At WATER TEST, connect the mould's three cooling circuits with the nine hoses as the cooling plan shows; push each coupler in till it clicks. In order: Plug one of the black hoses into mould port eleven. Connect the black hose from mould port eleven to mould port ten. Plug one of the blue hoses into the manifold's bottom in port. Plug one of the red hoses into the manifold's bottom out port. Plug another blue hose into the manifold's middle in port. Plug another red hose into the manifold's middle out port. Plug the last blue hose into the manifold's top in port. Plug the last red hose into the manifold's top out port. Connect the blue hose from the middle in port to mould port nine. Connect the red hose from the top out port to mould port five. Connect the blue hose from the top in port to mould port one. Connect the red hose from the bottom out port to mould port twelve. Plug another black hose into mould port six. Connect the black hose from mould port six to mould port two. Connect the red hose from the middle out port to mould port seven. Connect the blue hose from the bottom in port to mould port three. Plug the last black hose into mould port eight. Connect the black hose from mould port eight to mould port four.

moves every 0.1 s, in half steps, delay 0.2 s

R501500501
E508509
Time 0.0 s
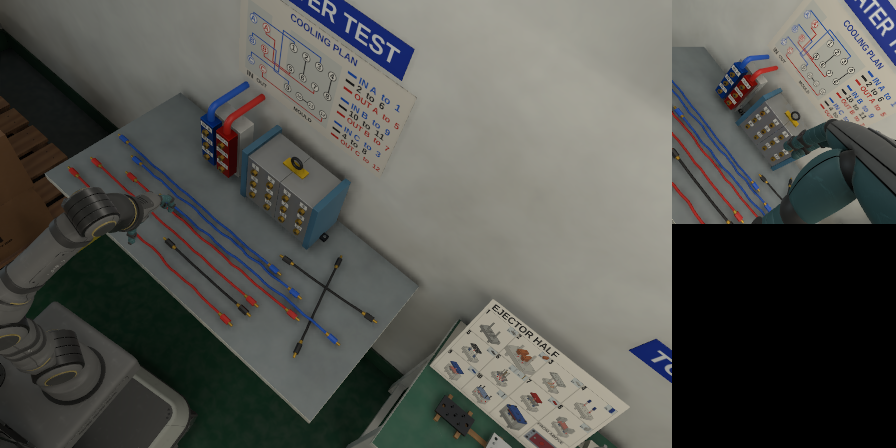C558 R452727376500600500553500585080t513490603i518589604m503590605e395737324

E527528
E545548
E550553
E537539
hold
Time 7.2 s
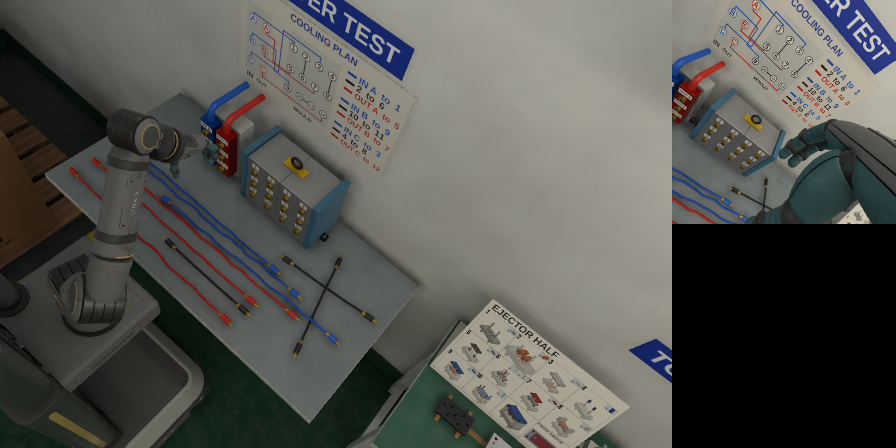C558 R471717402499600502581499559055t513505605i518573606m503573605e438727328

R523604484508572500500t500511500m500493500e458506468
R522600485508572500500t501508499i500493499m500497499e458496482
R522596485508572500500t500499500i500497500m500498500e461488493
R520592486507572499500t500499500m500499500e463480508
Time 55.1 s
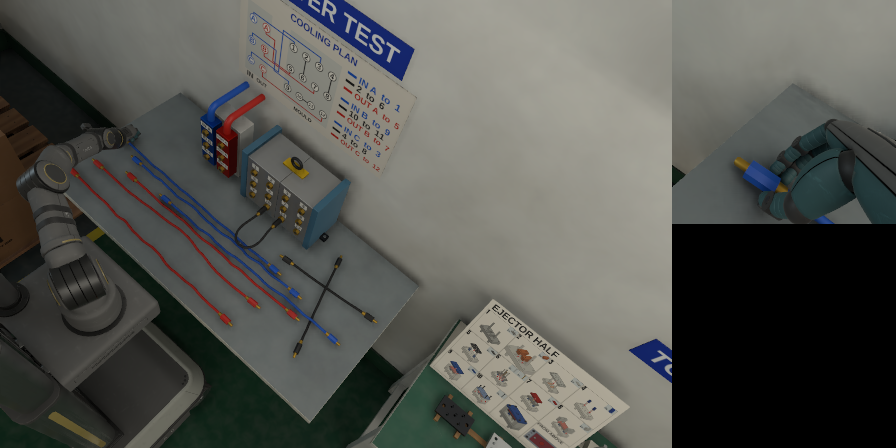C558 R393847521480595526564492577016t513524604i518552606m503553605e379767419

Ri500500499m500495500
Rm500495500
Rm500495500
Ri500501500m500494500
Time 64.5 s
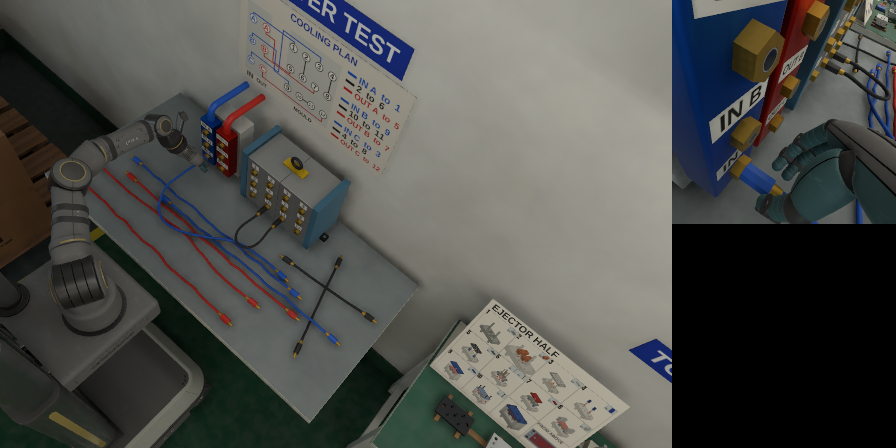C558 R454832496506590543579522443025t513521604i518558605m503558605e389768423

R450466451492448491500
R443476449490436490500
R436486456490430487500
R434494466492428486500e459438440
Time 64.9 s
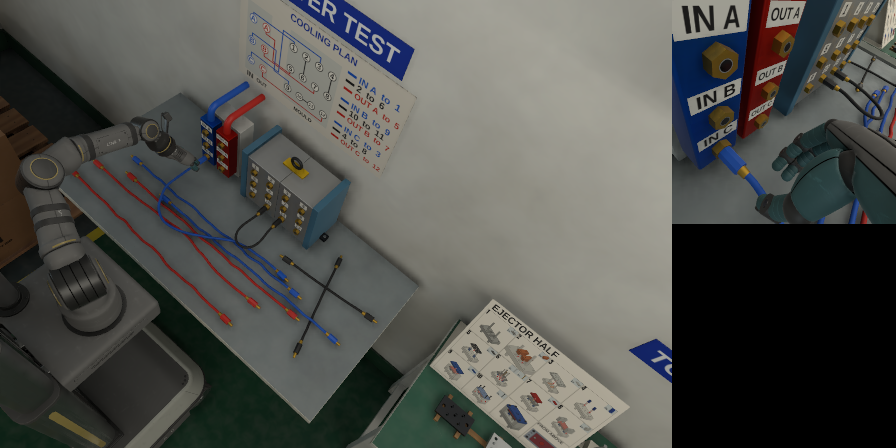C558 R445825488498591541593517467025t513521604i518558605m503558605e377756414

R431500477495428486500e476442446
R431504486498426486500
R431506488499426484500
R430506490500426486500
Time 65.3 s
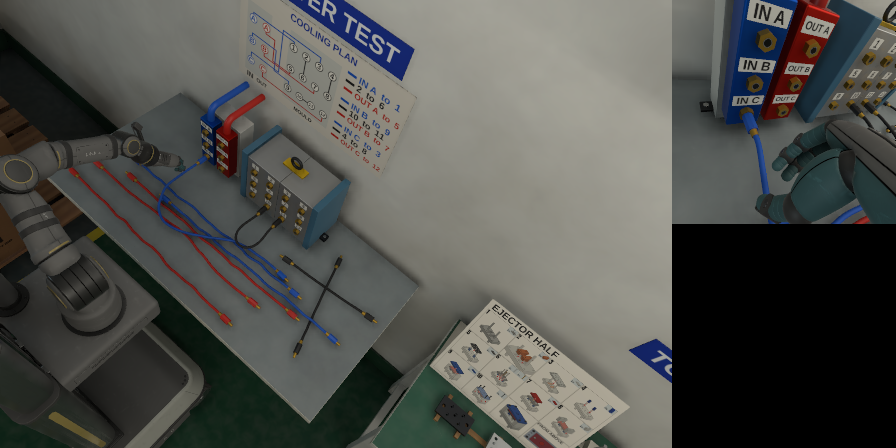C558 R433825483489593534599508511025t513521604i518558605m504558605e372744404

R425508488502426484500
R425510488503428486500
R432524490505432487500
R444536493504440490500
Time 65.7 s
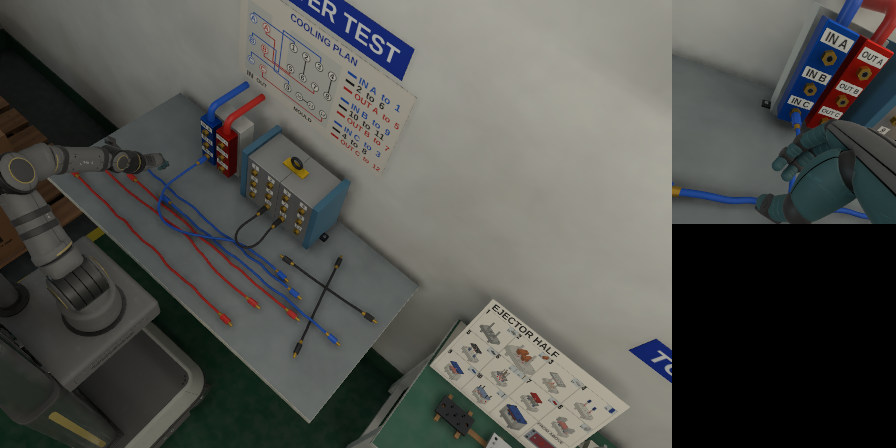C558 R419827481484594529584498554025t513521604i518558605m504558605e380732399

R463544496506456494500
R479542498504472499500
R493530498503486500500
hold
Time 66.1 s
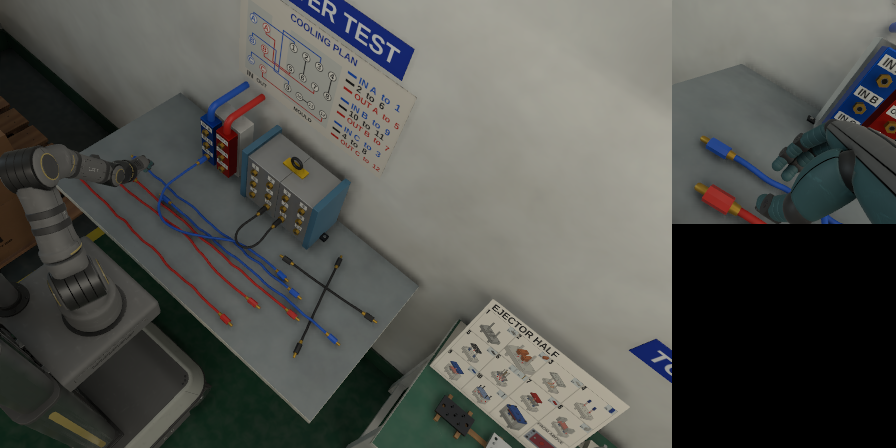C558 R411834480481595526564492576025t513521604i518558605m504558605e391729402

hold
hold
R488512511
R478526521
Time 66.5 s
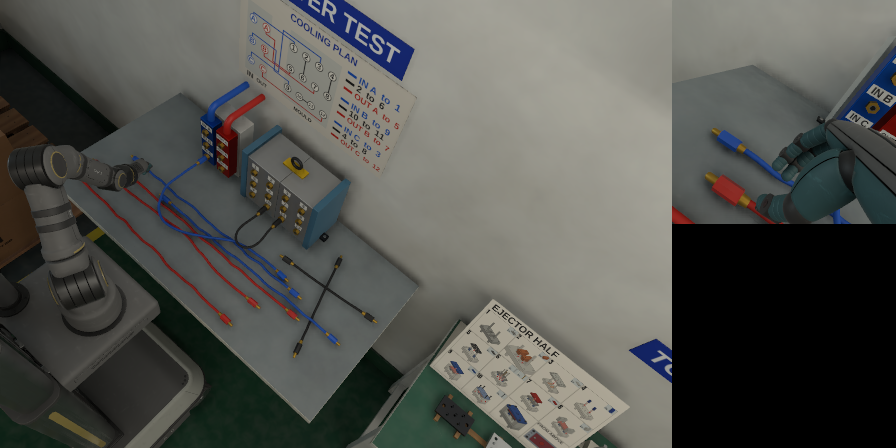C558 R411835480480594526562492578025t513521604i518558605m504558605e392729403

R477540522
R484542515
R493538507
R499532501
